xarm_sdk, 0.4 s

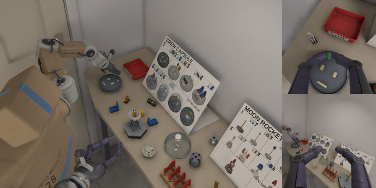R 298 30 482, 28 96 -7, 94 -26 20, 32, tips 0 -25 146, 0 24 147. L 44 798 64, 16 55 -82, 96 -29 0, 10, tips 0 14 146, 0 -13 146. Base. Camera 562 -607 1362, -18 69 -70, 97 24 -2
right.set_servo_cartesian([298.2, 30.2, 482.1, 109.0, -77.6, 145.0])
right.set_gripper_position(214)
right.move_thumb(0.0, -24.6, 146.2)
right.move_index(0.0, 23.8, 146.6)
left.set_servo_cartesian([44.1, 798.3, 64.2, -179.7, -34.7, 73.2])
left.set_gripper_position(68)
left.move_thumb(0.0, 13.8, 145.5)
left.move_index(0.0, -12.8, 145.9)
base.move(0.0, 0.0, 0.0)

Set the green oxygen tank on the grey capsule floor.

right.set_servo_cartesian([298.4, 30.5, 482.0, 108.8, -77.6, 145.2])
right.set_gripper_position(218)
right.move_thumb(0.0, -24.7, 146.2)
right.move_index(0.0, 24.3, 146.2)
left.set_servo_cartesian([43.6, 798.2, 53.5, -179.7, -34.8, 73.3])
left.set_gripper_position(0)
left.move_thumb(0.0, 3.9, 141.5)
left.move_index(0.0, 1.2, 139.8)
base.move(0.0, 0.1, 0.0)
